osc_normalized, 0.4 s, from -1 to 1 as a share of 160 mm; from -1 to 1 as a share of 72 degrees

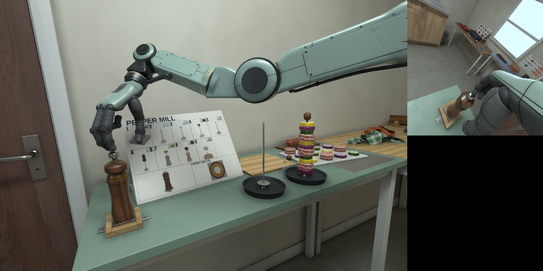R 811 93 222, 0 1 -100, 23 97 1, 66, tips 20 13 149, 30 99 150, 8 98 150, -14 49 80. Base. Camera 404 488 325, 40 -90 -19, -92 -39 -6

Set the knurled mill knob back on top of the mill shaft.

[0.000, 0.012, 0.044, 0.000, 0.000, 0.000, -0.15, 0.000, 0.000, 0.000, 0.007, 0.000, -0.001, 0.000, 0.000, 0.000, 0.000, 0.000, 0.000, 0.000, 0.000, 0.000]
